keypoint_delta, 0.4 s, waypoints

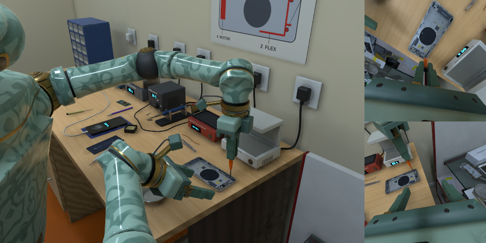R 27 446 549, 73 56 39, 48 -1 -88, 80. L 123 438 660, 1 100 0, 50 0 86, 10. Base. Camera 529, -1 46 89, 100 2 0

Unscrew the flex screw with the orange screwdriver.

R500500500501501500500502500 L501498500494500492502500508 B500500499
